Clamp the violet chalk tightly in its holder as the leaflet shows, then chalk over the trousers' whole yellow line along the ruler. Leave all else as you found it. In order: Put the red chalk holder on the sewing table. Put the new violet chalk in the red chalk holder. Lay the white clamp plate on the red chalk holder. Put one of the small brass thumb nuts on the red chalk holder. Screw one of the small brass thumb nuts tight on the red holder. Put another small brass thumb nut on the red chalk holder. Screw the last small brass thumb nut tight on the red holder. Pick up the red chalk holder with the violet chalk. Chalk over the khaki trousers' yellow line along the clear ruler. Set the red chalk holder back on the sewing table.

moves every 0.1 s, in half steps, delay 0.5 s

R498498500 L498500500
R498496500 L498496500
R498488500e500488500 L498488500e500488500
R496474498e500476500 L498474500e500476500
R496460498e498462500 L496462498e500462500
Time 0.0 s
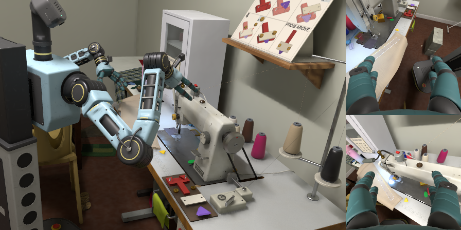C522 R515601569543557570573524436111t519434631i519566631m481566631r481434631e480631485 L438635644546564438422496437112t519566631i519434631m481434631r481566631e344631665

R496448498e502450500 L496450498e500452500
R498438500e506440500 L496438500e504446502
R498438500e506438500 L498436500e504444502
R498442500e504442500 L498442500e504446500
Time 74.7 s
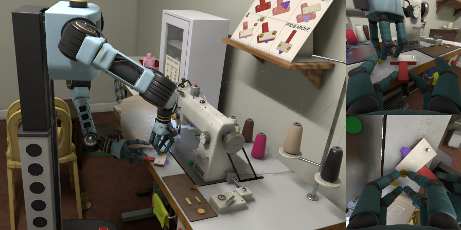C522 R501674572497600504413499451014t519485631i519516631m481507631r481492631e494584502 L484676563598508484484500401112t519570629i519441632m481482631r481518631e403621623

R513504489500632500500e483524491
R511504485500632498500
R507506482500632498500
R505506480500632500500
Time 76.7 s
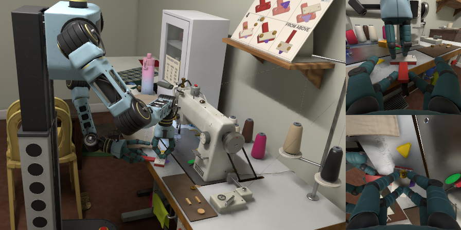C522 R503675563500600495600500496011t518486631i519514631m481505630r481494630e476606496 L484676563598508484484500401112t519570629i519441632m481482631r481518631e404621623

R489504509498582500500t500518492i499476488m500478486r500522487
R491504511498584500500i499474487m500477485r500523486
R493506512498584500500t500518492i499473486m500476485r500524485e477516516
R493506512500578502500
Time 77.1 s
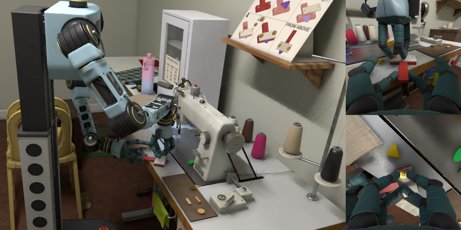C522 R501675564497600496586500449011t519486631i519514631m481505630r481494630e472609497 L484676563598508484484500401112t519570629i519441632m481482631r481517631e404621623

R493510508500556502500t500511496i500480491m500481489r500519489
Ri500483491m500480488r500520488
Rt501511495i500481490m500479487r500522487
Rt501512494m500478486r500523486
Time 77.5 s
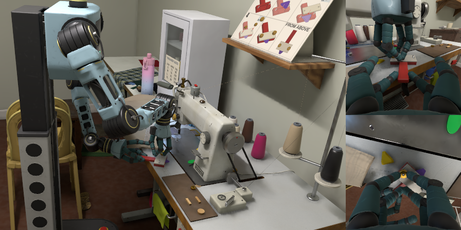C522 R499674566496600498546500411005t518490629i519512630m481505630r481494630e467613500 L484676563598508484484500401112t519570629i519441632m481482631r481517631e404621623

Rt501513494i500479489m500476485r500524485
Ri500478488m500475484r500525484
R496510502500512502500t501514493i500477487m500475483r500526483
R496510506500536502500t501515492i500476486m500474482
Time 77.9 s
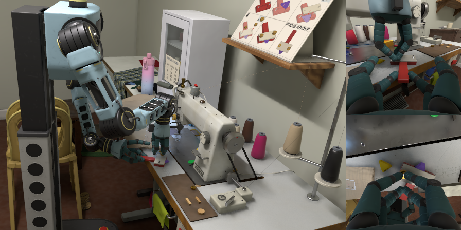C522 R499674567496600499522500403001t517491629i519509629m481505630r481494630e464614501 L484676563598508484484500401112t519570629i519441632m481482631r481517631e404621623

R495512508500558504500t501516492i500475485m500473481r500528481
R497510510500570504500i500474484m500472480
R497510512500574504500t501517491i500473483m500471479r500529479
R499510512500576502500t501518490i500472482m500470478r500530478e449520542
R499512510500562502500m500469477r500531477e447520544
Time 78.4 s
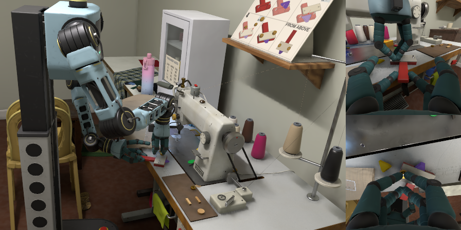C522 R499674567496600499518500402001t517491629i519509629m481505630r481495630e464615501 L484676563598508484484500401112t519570629i519441632m481482631r481517631e404621623

R497512508500538502500t502519489i500470480m500468476r500532476e459514533
R496512504
hold
hold
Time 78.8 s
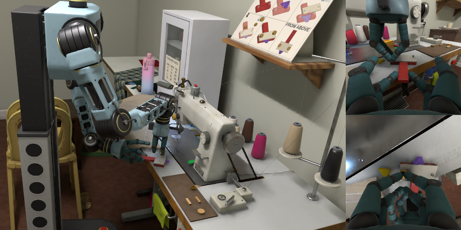C522 R499674569496600501478500403001t517492629i519509629m481504630r481495630e458617506 L484676563598508484484500401112t519570629i519441632m481482631r481517631e404621623

R496506502
R496500502t502514493i500477487m500476484r500524484e489502507
R496496502t502502499i500493497m500495496r500506496e485504511
R496490502502492502500t501494502i500505502m500509501r500492501e483504515
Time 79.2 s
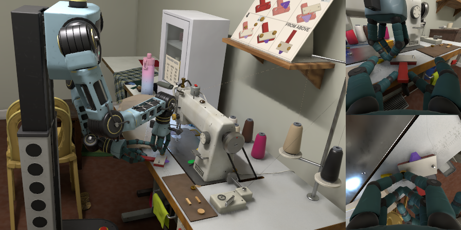C522 R499674570496600502457500410001t517492628i519509629m481504630r481495630e454619510 L484676563598508484484500401112t519570629i519441632m481482631r481517631e404621623

R494490496502452502500t501492503i500507503m500511501r500490501e492502505
R495490488502406500500t501492503i500509503
R497496482500372500500t501496502i500505502e541486459
R502498478500358500500t500499500i500502500e558480450
R506500476500356500500t500501500e560476450
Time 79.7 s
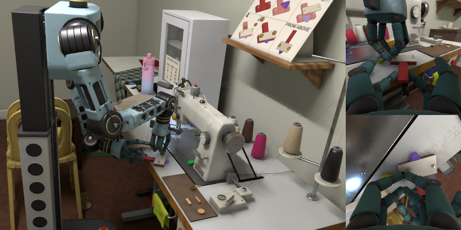C522 R499674570496600502456500410001t517492628i519509629m481505630r481494630e452619511 L484676563598508484484500401112t519570629i519441632m481482631r481517631e403621623

R510500479500354500500e557474458
R513502483500354500500e555470464
R513506487500364502500e550470472
R511506491500404502500
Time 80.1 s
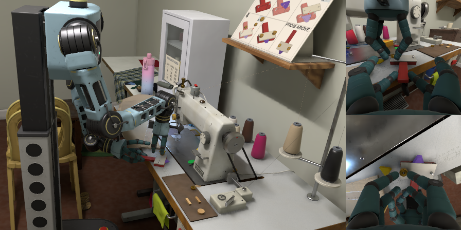C522 R499672568495600499510500401016t519483632i519516631m481515631r481485631e456618506 L484676563598508484484500401112t519570629i519441632m481482631r481517631e403621623

hold
hold
R498500500500496500500
hold
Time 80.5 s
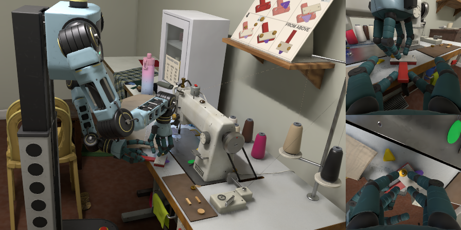C522 R501673564498600495583499444015t519485631i519516631m481516631r481485631e466613500 L484676563598508484484500401112t519570629i519441632m481482631r481517631e404621623

hold
hold
hold
hold
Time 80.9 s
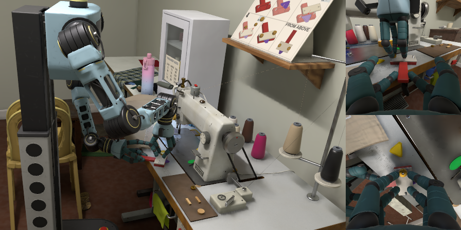C522 R502673564498600495596500472015t519485631i519516631m481516631r481485631e468612499 L484676563598508484484500401112t519570629i519441632m481482631r481517631e403621623

Rt500506499i500496500m500495500r500504500
hold
Rt500501500i500496500r500504500
Ri500501500m500495500r500504500
R498500500i500501500m500495500r500504500
Rm500495500r500504500
Rm500495500r500504500
Rr500504500
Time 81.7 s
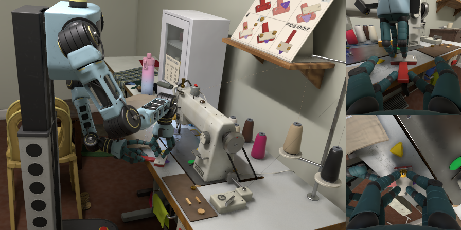C522 R502673564498600495596500473010t519487631i519514631m481512631r481488631e468612499 L484676563598508484484500401112t519570629i519441632m481482631r481517631e404621623

Rt500506498i500493497m500494497r500506497
Rt500507498i500491497m500492496r500507497
R498504500t500507498i500491497r500508496
R498510500t500505498i500493498
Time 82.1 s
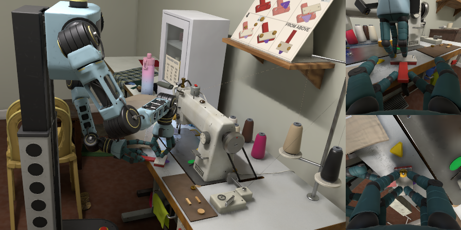C522 R502673564498600495596500473012t519486631i519515631m481506631r481492631e468612499 L484676563598508484484500401112t519570629i519441632m481482631r481517631e404621623

R496516500500514500500t500505498i500493498m500491496r500509496
R492516501500540500500t500505498i500493497m500490495r500510495
R490516503500564500500t500505498i500492497m500488494r500511495
R488514505498576502500t501506498i500490497m500487494r500512494
R488514505498582502500i500489496m500486493r500514493
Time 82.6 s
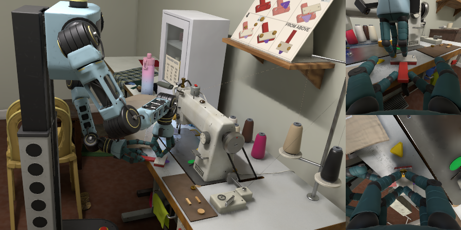C522 R502673564499600495596500473002t519491630i519509629m481505631r481493631e468612499 L484676563598508484484500401112t519570629i519441632m481482631r481517631e404621623

R488514505498584502500t501507497i500488495m500485492
R490516505498570502500t501508497i500486494m500484491r500516492
Ri500485494m500483491r500517491
Rt502509496i500484493m500482490r500518490
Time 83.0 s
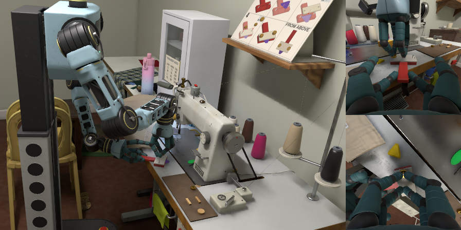C522 R501674564498600497587500450001t517492629i519509629m481505631r481494630e465614500 L484676563598508484484500401112t519570629i519441632m481482631r481517631e404621623

R494514498498506504500t502510496i500483492m500481489r500519489
Rt502511495i500482491m500480488r500520488
Ri500481491m500479487r500521488
R494514498498506504500t502512494i500479490m500477486r500522487
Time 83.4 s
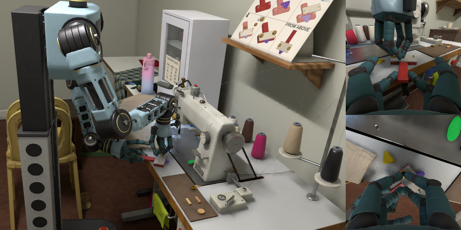C522 R500674566497600498557500418001t517492629i519509629m481505630r481494630e460617503 L484676563598508484484500401112t519570629i519441632m481482631r481517631e404621623

R492514499498528504500t502513494i500478489m500476485r500523486
R490514503498552504500t502514493i500477488r500524485e485508515
R489514507498570504500i500476487m500475483r500525484e479510518
R491514509500576504500t502515492i500475486m500474482r500526483
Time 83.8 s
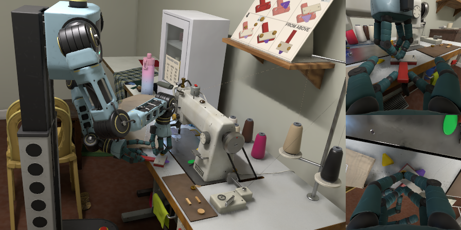C522 R500674566497600498554500416001t517492629i519509629m481504630r481494630e460617503 L484676563598508484484500401112t519570629i519441632m481482631r481517631e404621623

R491514509500578504500i500474485m500473481r500527482
R493514510500576504500t502517491i500473484m500472480r500528481
R493514508500554504500i500472483m500471479r500529480
R492516505500530504500t502518490i500471482m500470478r500530479
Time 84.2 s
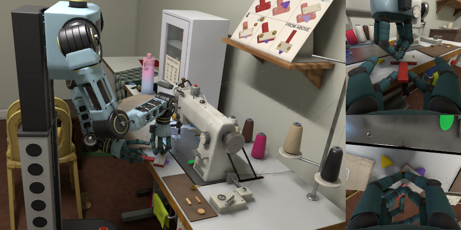C522 R499673567497600499538500407001t517492629i519509629m481504630r481494630e458618505 L484676563598508484484500401112t519570629i519441632m481482631r481517630e403621623

Rt502519489i500470481m500469477r500531478
R492514501i500469480r500532477
Rt502520488i500468479m500468475r500533476
Rt502521488m500467474r500533475
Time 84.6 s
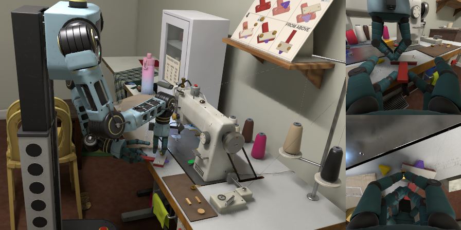C522 R499673568496600501495500400001t517492629i519509629m481504630r481494630e453619509 L483676563598508484484500401112t519570629i519441632m481481631r481516630e403621623

R492512501t501518490i500471482m500470478r500530479
R492508501t501506496i500485493m500487491r500514491
R492504501t501492501i500504500m500509499r500493499
R492500501t501487502i500512502m500517501r500485501
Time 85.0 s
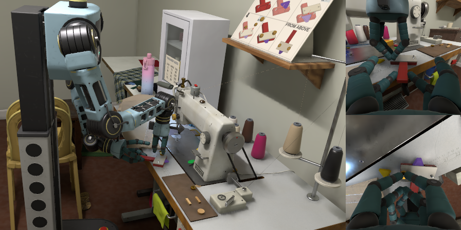C522 R499673568497600501487500401001t517492629i519509629m481504630r481494630e453619509 L483676563598508484484500401112t519570629i519441632m481481631r481516630e403621623

R494496502t501486503i500515503
R498492500t501488502i500515503r500489502
R500480498500498500500t501496501i500506501
R500462496500494500500t500501500i500501500
R499456486500472500500t500502500i500498500
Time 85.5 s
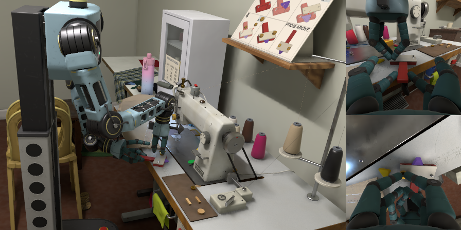C522 R499674569496600501487500401007t518487629i519511629m481510629r481490629e453620509 L483676563598508484484500401112t519570629i519441632m481481631r481516630e403621623

R500460470500438502500e531488460
R503472456498406502500
R504480446498386502500
R506486442500378502500
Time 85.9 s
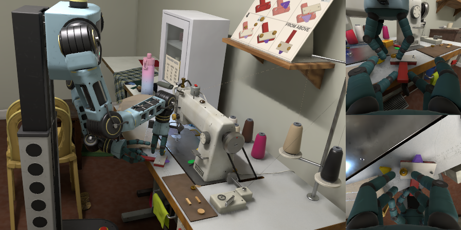C522 R499671568495600501488500401029t519477631i519523631m481521631r481480631e453619509 L484676563598508484484500401112t519570629i519441632m481481631r481516630e403621623

R508488440500376502500
R510490443498376502500
R514492445498376502500e541460435
R516496447498376502500
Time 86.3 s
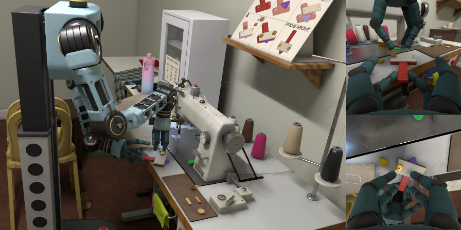C522 R499665562495600498534500406026t519478631i519521631m481521631r481479631e458617501 L484676563598508484484500401112t519570629i519441632m481481631r481516630e403621623

R520498447498376502500
R524498450498376500500
R526498450498376500500
R528500452498376500500
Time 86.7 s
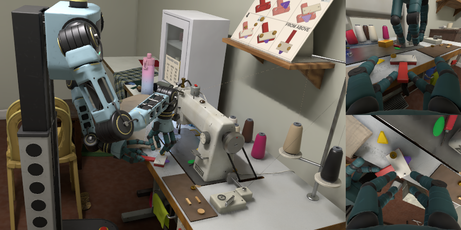C522 R501663552498600494589499455026t519479631i519521631m481521631r481479631e465612489 L484676563598508484484500401112t519570629i519441632m481481631r481516630e403621623

R530500452498376500500
R533500454498376500500
R535500454498376500500
R537500455500376498500
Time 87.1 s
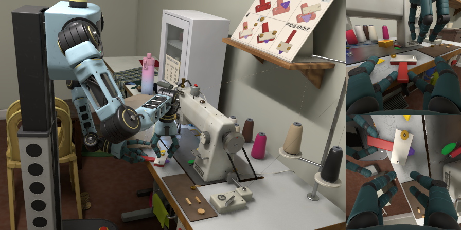C522 R505663543503600493596499527026t519479631i519521631m481521631r481479631e470604479 L484676563598508484484500401112t519570629i519441632m481481631r481516630e404621623

R541502455500376498500
R545504457500376498500
R549506459500376498500
R553510462500376498500
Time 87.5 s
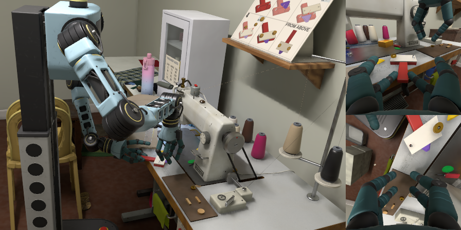C522 R511663536507600495560500580026t519479631i519521631m481521631r481479631e472598472 L484676563598508484484500401112t519570629i519441632m481481631r481516630e404621623

R555514462500376498500
R557514464500378498500
R555514466500382496500
R548516471500400496500e521488514
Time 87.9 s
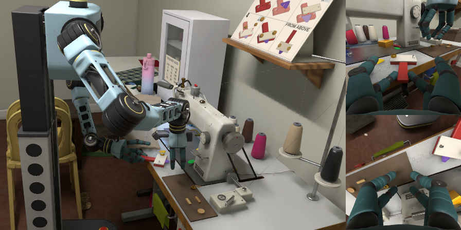C522 R519664527509600502481499598026t519479631i519521631m481521631r481479631e473589465 L484676563598508484484500401112t519570629i519441632m481481631r481516630e404621623

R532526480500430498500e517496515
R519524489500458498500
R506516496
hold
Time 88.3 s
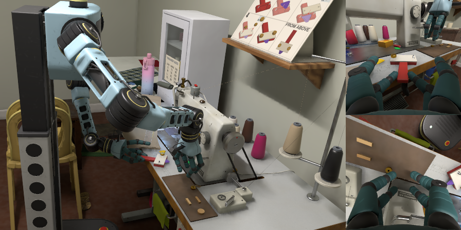C522 R529667521505600508420499560026t519479631i519521631m481521631r481479631e476586465 L484676563598508484484500401112t519570629i519441632m481481631r481516630e403621623

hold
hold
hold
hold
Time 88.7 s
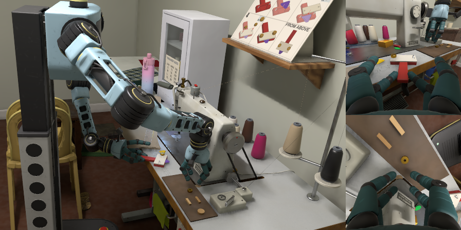C522 R534671518503599510405499531026t519479631i519521631m481521631r481479631e479586467 L484676563598508484484500401112t519570629i519441632m481481631r481516630e403621623

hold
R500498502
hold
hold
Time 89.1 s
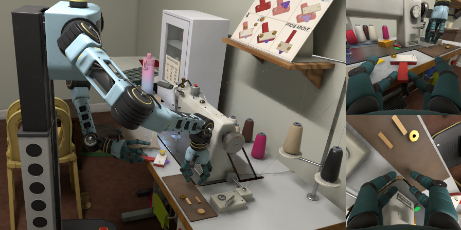C522 R534671518503599510405500531026t519479631i519521631m481521631r481479631e478586467 L484676563598508484484500401112t519570629i519441632m481481631r481516630e403621623

hold
R487484487
R476472470
R456472443
R443486424
R449508432
R463524453
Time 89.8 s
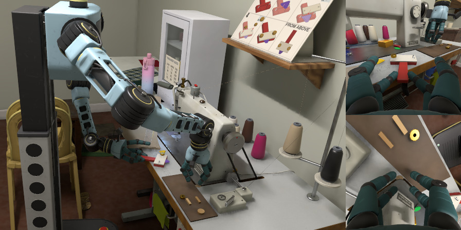C522 R534670518503599510405500531026t519479631i519521631m481521631r481479631e478586466 L484676563598508484484500401112t519570629i519441632m481481631r481516630e403621623

R482522479
hold
hold
hold
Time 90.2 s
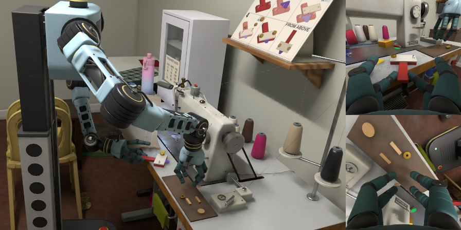C522 R526668506504599510405500531026t519479631i519521631m481521631r481479631e471581456 L484676563598508484484500401112t519570629i519441632m481481631r481516630e403621623

hold
R496502502500486500500t500501500i500499500m500499500r500501500
R494504502500470500500
R492506501500454500500t500501500
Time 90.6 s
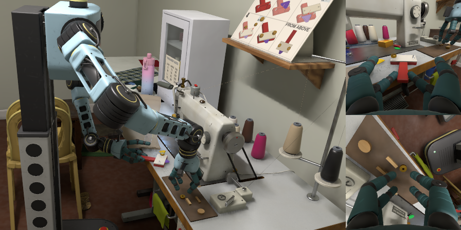C522 R524671504503599510405500531026t519479631i519521631m481521631r481479631e469581455 L484676563598508484484500401112t519570629i519441632m481481631r481516630e403621623

R490508501500444500500
R490508501498440500500
R490510501498440498500
R490512499500440498500
R490514499500444500500
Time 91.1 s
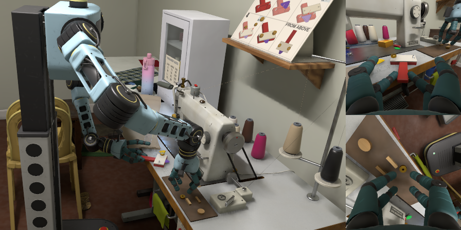C522 R523671503502599510403500524025t519479631i519521631m481521631r481480631e469581456 L484676563598508484484500401112t519570629i519441632m481481631r481516630e403621623

R492520501500460500500
R494524502500476500500
R496518502
hold
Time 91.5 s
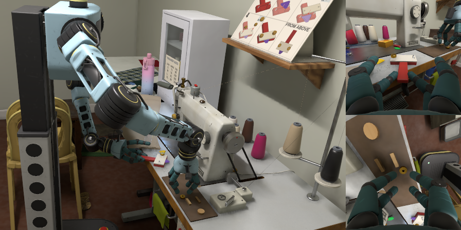C522 R522673503499599510401500485024t519480631i519520631m481520631r481480631e470581456 L484676563598508484484500401112t519570629i519441632m481481631r481516630e403621623

hold
hold
Rt500505500i500495500m500495500r500505500
hold
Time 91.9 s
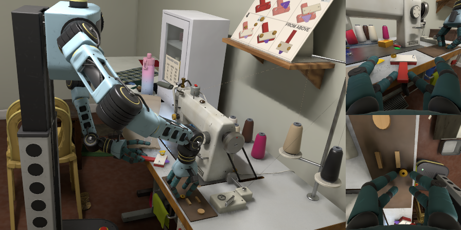C522 R521677503496599510407500463024t519480631i519520631m481520631r481480631e471583458 L484676563598508484484500401112t519570629i519441632m481481631r481516630e403621623

Rt500505500
Rt500505498i500492498m500494498r500507498
Rt500513494i500478491m500480491r500520491
Rt500519491i500469484m500472485r500528485
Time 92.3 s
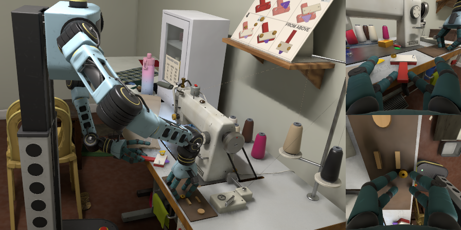C522 R521677503496599510407500462024t519480631i519520631m481519631r481481631e471583458 L484676563598508484484500401112t519570629i519441632m481481631r481516630e404621623

R498490506500498500500t500511496i500480492m500485493r500515493
R493470514500496500500t500506499i500488496m500496499r500504499
R481450539500490498500t500504499i500491497m500499500r500501500
R462436575500480500500t500502500i500496499m500503502r500497502
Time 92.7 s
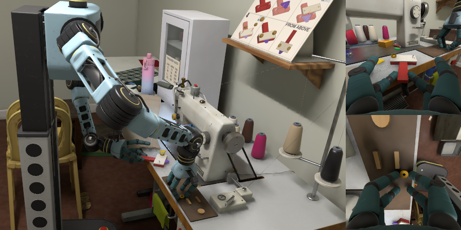C522 R520677503496599509407500462013t519487630i519516631m481511629r481490629e471583458 L484676563598508484484500401112t519570629i519441632m481481631r481516630e404621623

R446442608500470500500t500501500i500498500m500504502r500496502e521494514
R436456632500462500500
R432474641500460500500t500502499i500497499r500498500
R429486645500458502500t500503499i500495499
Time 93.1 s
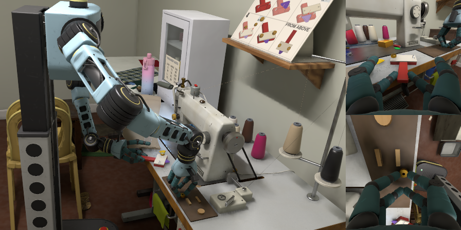C522 R520675505496599509408500461012t519487630i519515630m481506628r481494628e471582458 L484676563598508484484500401112t519570629i519441632m481481631r481517630e403621623

R429496643500460502500i500496499r500499500
R432506639500460500500t500502500m500501501
R441520618502466500500i500497499r500499501
R458530585502476500500m500502501
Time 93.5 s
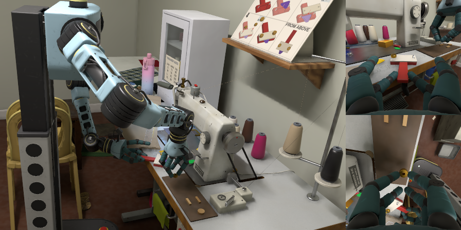C522 R510665526495600508418500442014t519486631i519516631m481510630r481491630e475583461 L484676563598508484484500401112t519570629i519441632m481481631r481517630e403621623

R474528548502486500500t500502499i500498499r500498501
R488518521t500501499
Ri500498500m500501500
Rt500501500m500501500
